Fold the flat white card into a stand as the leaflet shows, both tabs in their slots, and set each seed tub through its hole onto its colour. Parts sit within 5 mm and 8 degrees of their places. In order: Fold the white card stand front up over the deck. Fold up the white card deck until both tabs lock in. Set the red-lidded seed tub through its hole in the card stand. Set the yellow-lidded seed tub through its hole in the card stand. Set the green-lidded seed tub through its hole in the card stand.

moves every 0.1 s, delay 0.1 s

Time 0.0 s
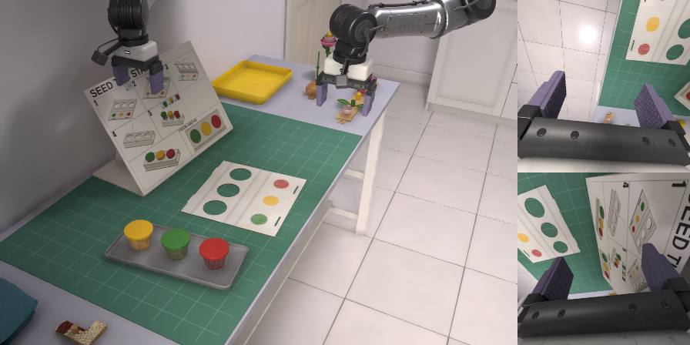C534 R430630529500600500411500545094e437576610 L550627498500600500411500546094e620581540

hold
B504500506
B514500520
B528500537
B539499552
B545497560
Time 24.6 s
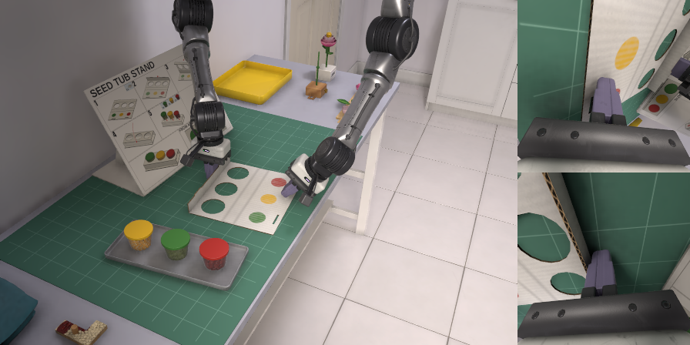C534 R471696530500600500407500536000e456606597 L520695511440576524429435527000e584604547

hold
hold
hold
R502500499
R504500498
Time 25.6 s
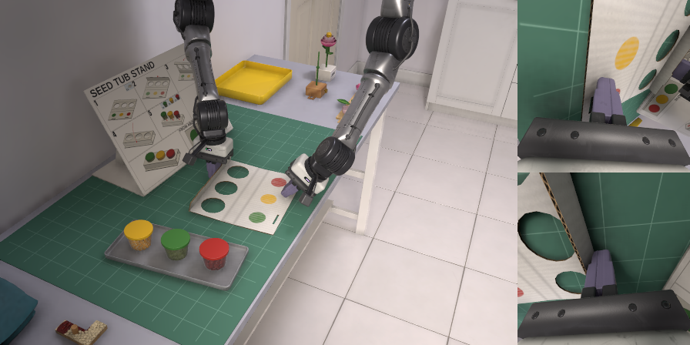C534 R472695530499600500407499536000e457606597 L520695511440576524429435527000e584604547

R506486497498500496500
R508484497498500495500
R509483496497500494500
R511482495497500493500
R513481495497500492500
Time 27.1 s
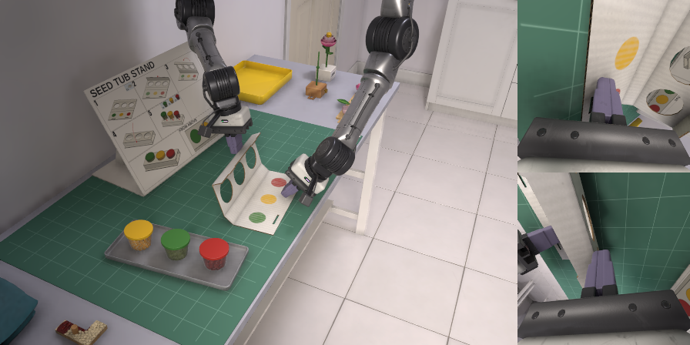C534 R490671523518598493409520535000e457606602 L520695511440576524429435527000e584604547

R522500491499500497500
R520501492498500495500
R513501495
hold
R501500500
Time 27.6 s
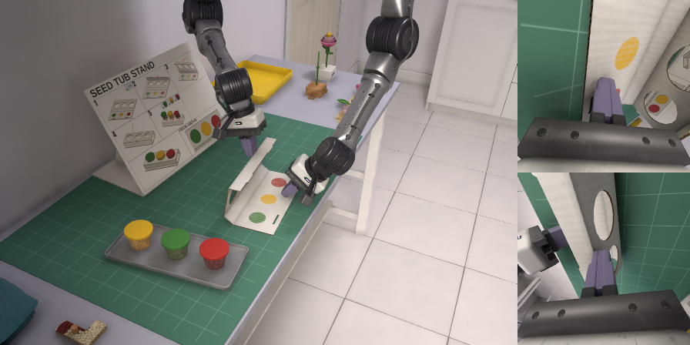C534 R499670520523597491410525535000e463607599 L520695511440576524429435527000e584604547

hold
R502501499500500499500
R512502496497500493500
R522503492494500486500
R526505490494500485500
R525507489495500488500
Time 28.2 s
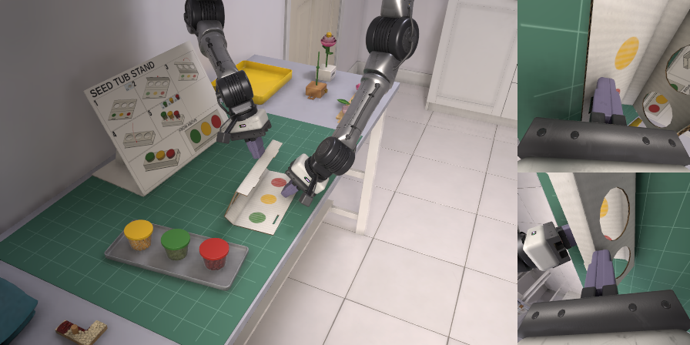C534 R505671517536592486414538533000e464607599 L520695511440576524429435527000e584604547

R524509490497500493500
R522510491 L500506501
R517509494 L501501501
R510507496 L504497500
R506507498 L512497496
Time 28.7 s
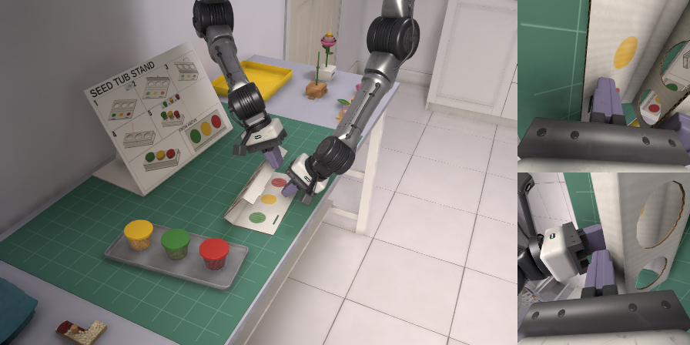C534 R516676513544588483417547531000e471607594 L521694511440576524429436528000e585604548

R505507498 L517498493
R505507498 L514502494
R504506498 L504505498
R503506499
R503507498 L499502500
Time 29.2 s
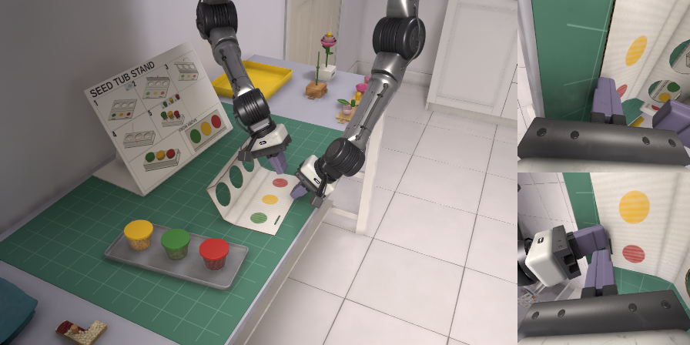C534 R518679512543588483417547531000e473607592 L526695509440577523429436528000e588604547

R505507498
R504506499
R502504500
hold
hold
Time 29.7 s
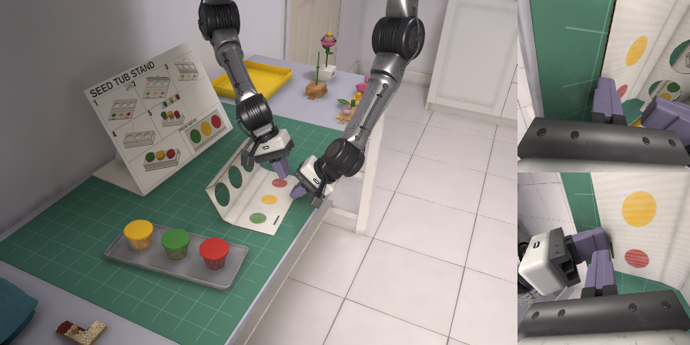C534 R520682511543588483417547531000e475607589 L526695509440577523429436528000e588604547

hold
R495490502 L501499500
R489480504 L501498499
R482473507 L496498501
R476470508 L492499503
R469475512 L488500505
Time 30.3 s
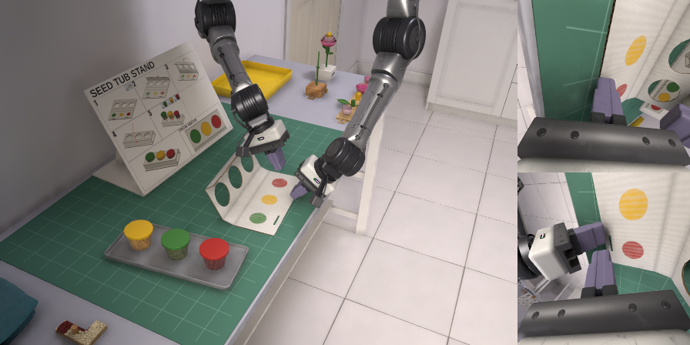C534 R515673513543588483417547531000e469607596 L525694509440577523428436528000e587604547

R463484514 L488501505
R461489516501500500500 L492503504
R460492516 L496506502
R460497517 L499507501
R459503516500500501500 L499507501
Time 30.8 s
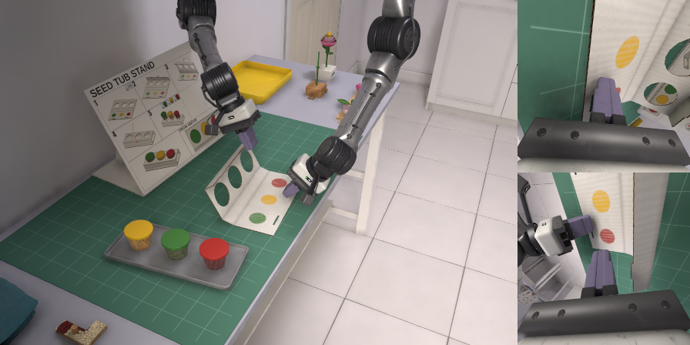C534 R497665520543589483417546532000e457605605 L521695510440577524429436528000e585604547

R466515513 L499507501
R476527509
R491536504
R502538499
R510533496
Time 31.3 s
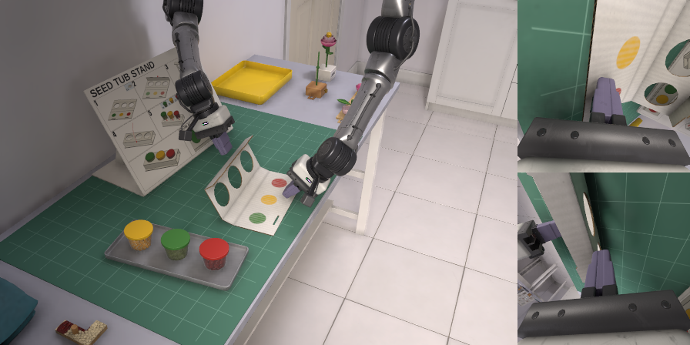C534 R482675526543589483417546532000e449603608 L521695510440576524429435528000e584604547

R511524495
R512510495
R512498495500501499500
R513492494
R513491494
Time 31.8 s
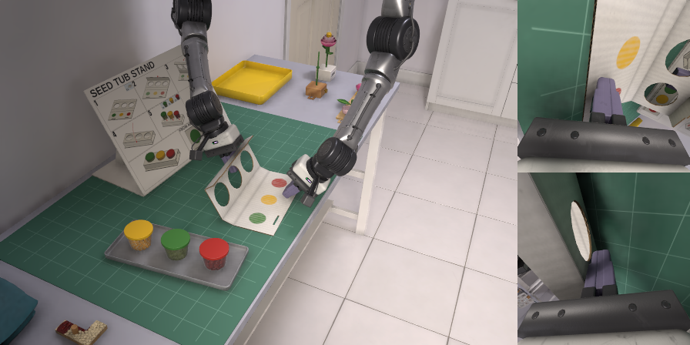C534 R489685523543589483418546532000e455605602 L521695510440576524429435528000e584604547

R514492494
R514494494
R514496494
R514498494
R514499494
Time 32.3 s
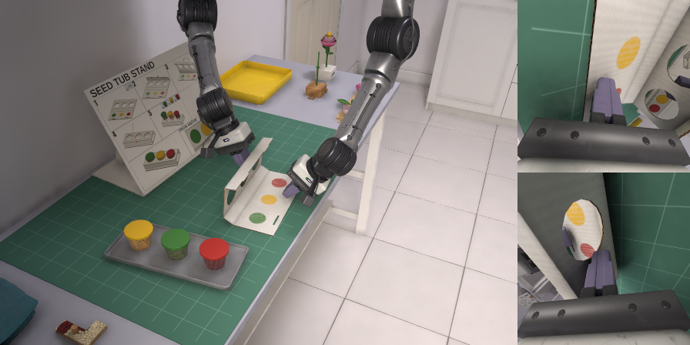C534 R496682520543589483418547532000e459606600 L521695510440576524429435528000e584604547

R514500494
R514500494
R515498494
R511498495
hold
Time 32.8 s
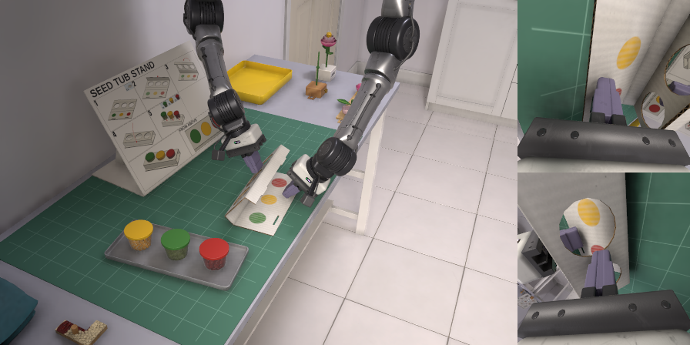C534 R503682518543589483418546533000e464607597 L521695510440576524429435528000e584604547

hold
R503500499
R506500498
R508501497
R509501496
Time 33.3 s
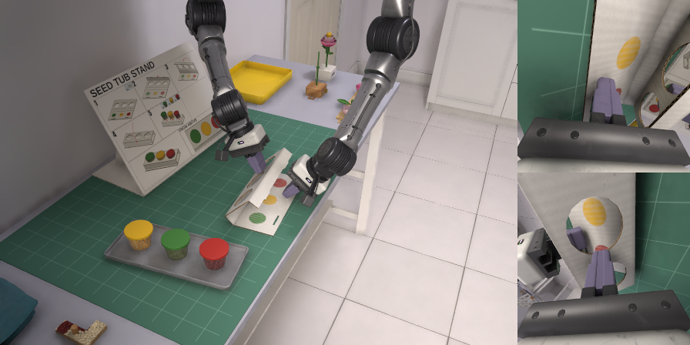C534 R505682517543589483418546533000e466607596 L521695510440576524429435528000e584604547

R509501496
R508501497
R505501498
R503501499
hold
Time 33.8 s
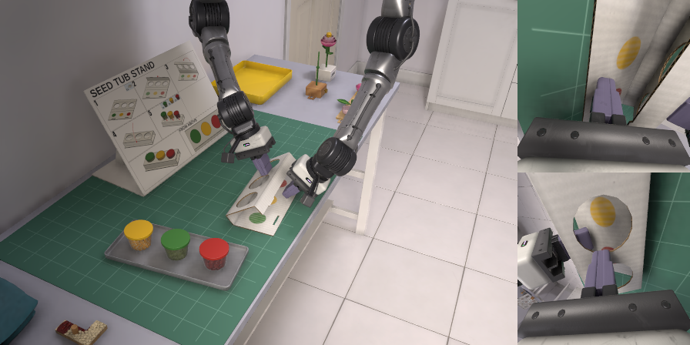C534 R508682515543589483418546532000e468607595 L521695510440576524429435528000e584604547

hold
R495495502
R487490505
R478490508
R473491510
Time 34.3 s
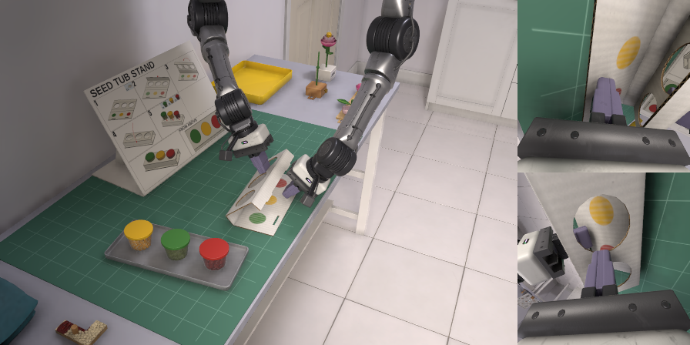C534 R505680517543589483418546532000e464607598 L521695510440576524429435528000e584604547

R470496512
R467502513
R465512514
R466519514
R472523512
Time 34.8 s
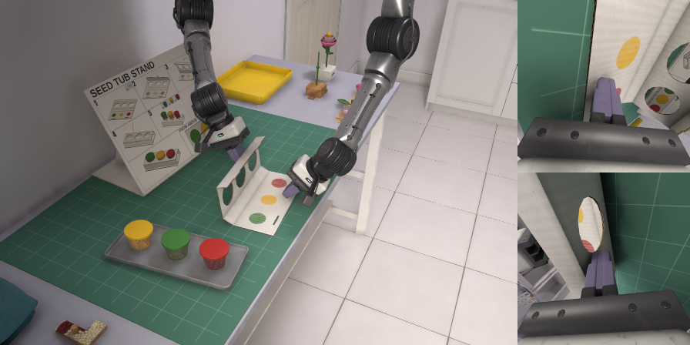C534 R490680522544588483418547532000e455605603 L521695510440576524429435528000e584604547

R480525508
R490525504
R501523500
R511514495
R518506492
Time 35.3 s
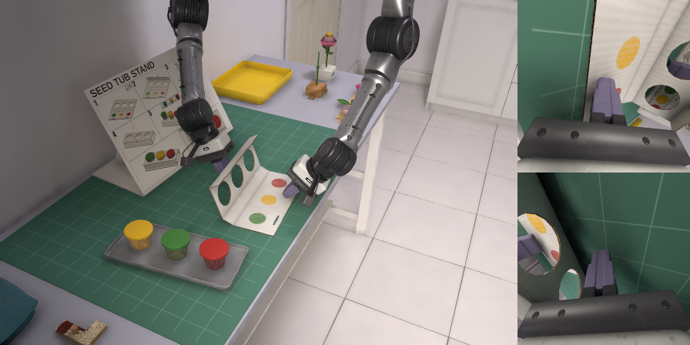C534 R482693526544588483418547532000e454605600 L521695510440576524429435528000e584604547

R520500492
R518497493
R515495494
R513495495
R512498495
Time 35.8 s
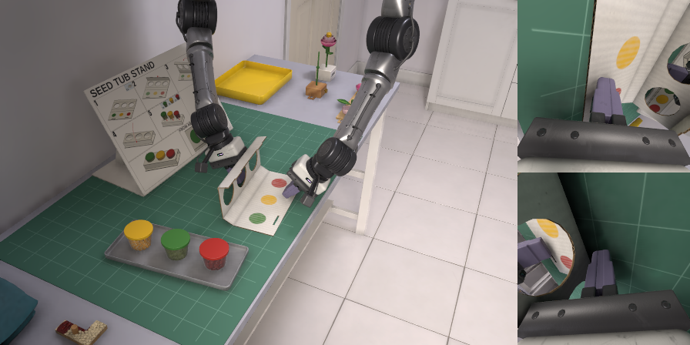C534 R492693522544588483418547532000e460606596 L521695510440576524429435528000e584604547

R510500496
R508498497
R511495496
R513493495
R514494494
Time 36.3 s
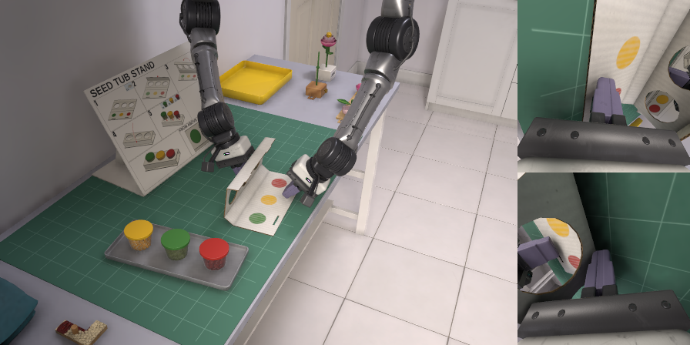C534 R496692520543589483417546532000e462607595 L521695510440576524429435528000e584604547

R515495494
R515497494
R514499495
R512500495
R509501497
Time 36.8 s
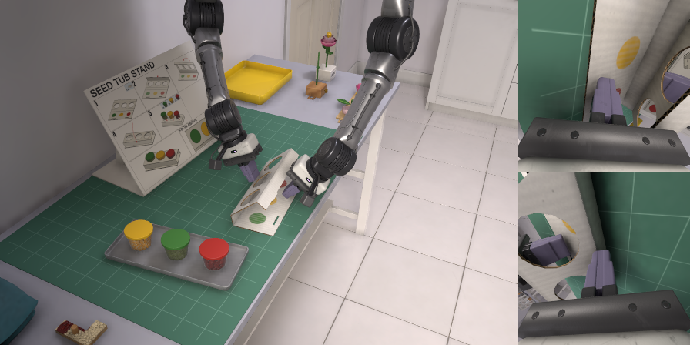C534 R501689518543589483417546532000e465607594 L521695510440576524429435528000e584604547

hold
R503501499
hold
hold
R502499499
R503497499
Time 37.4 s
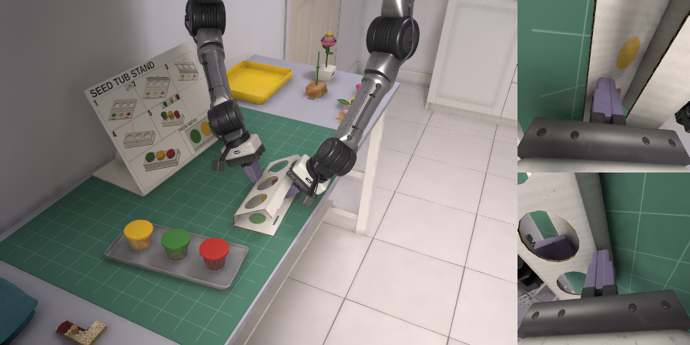C534 R502689518543589483417546532000e465607594 L521695510440576524429435528000e584604547

R505492498
R508488497
R511485495
R514483495
R516483494
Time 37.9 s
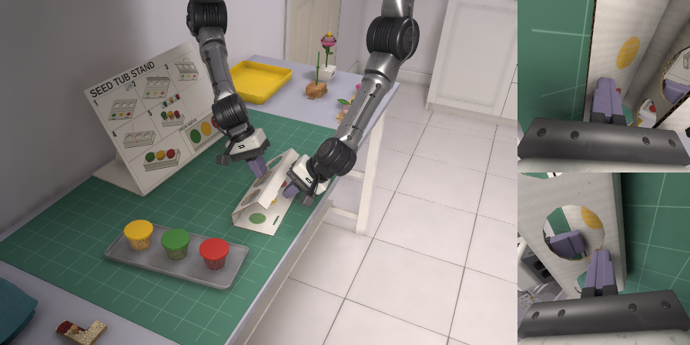C534 R506683516543589483418547532000e466607595 L521695510440576524429435528000e584604547

R516483494
R514486494
R513491495 L499506501
R510498496 L500501501
R508502497 L503497500
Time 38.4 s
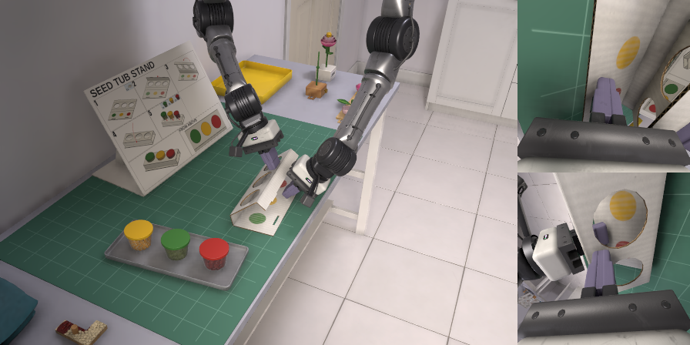C534 R514676513543588483418547532000e471607594 L521695510440576524429436528000e585604547

R507505497 L511497496
R507506497 L517499493
R505507498 L512502494
R504507499 L503504498
R503507499 L498504501
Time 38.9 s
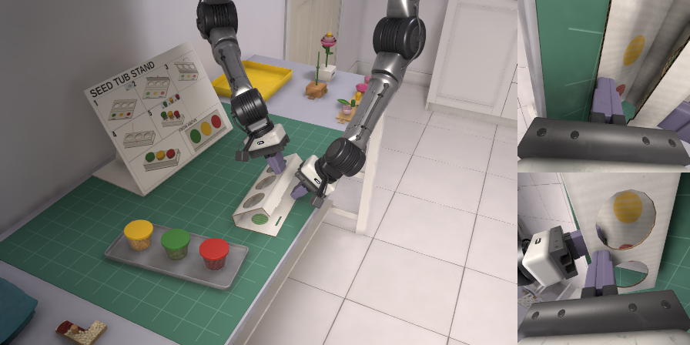C534 R517679512544588483418547532000e474607592 L526695508440577524428436528000e588604547

R504507499 L499503501
R504507499
R504507499
hold
hold
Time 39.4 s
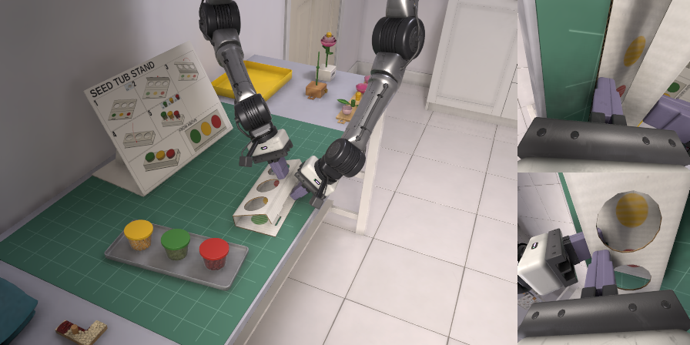C534 R519682511543588483418547532000e476607589 L526695508440577524429436528000e587604547

hold
R502506500 L508500497
R504511499 L516498493500501500500
R505513498 L516499493
R505511498
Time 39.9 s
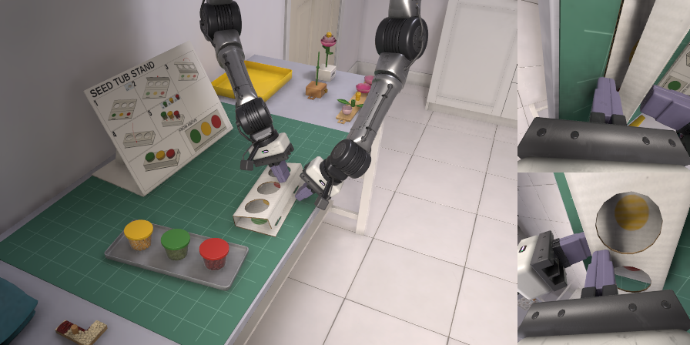C534 R520685511543588483418547532000e476607588 L530694506440577524429436528000e590604546

R500509500
R498506501
hold
hold
hold
R499504500 L495501503
